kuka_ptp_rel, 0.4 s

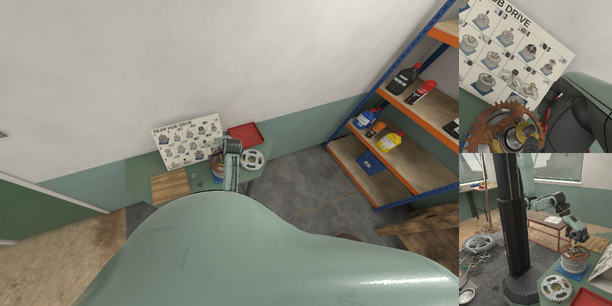R joints 17 5 109 11 -78 -17, 585 -99 211, 0 0 -100, 100 1 0, 26, tips 22 25 129, 22 87 130, 8 52 89, -13 48 80. Torso joints 826. Base. Head -14 58. Camera 98 -17 993, 52 -13 -85, -24 -97 0

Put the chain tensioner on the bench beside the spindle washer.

PTP_REL {A1 0.13, A2 -0.03, A3 -0.56, A4 0.26, A5 0.48, A6 -0.47}
GRIP(25.8)
